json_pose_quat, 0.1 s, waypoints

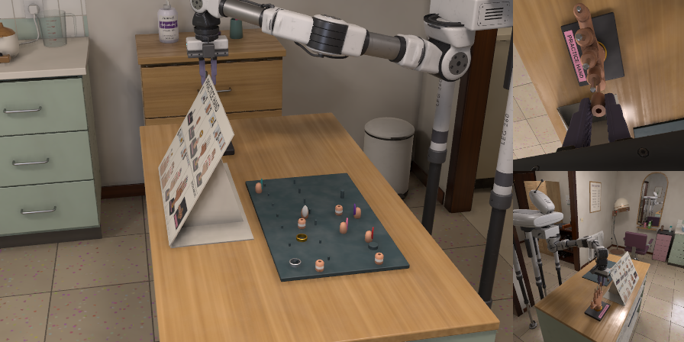R 818 -277 217, 0 0 -100, -99 17 0, 18. Base. Camera 1308 1527 825, -30 -85 -43, -94 33 0
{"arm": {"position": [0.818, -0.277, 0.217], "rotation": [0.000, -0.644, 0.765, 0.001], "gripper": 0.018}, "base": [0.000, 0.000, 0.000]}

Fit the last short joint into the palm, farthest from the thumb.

{"arm": {"position": [0.818, -0.276, 0.175], "rotation": [0.000, -0.647, 0.763, 0.001], "gripper": 0.000}}
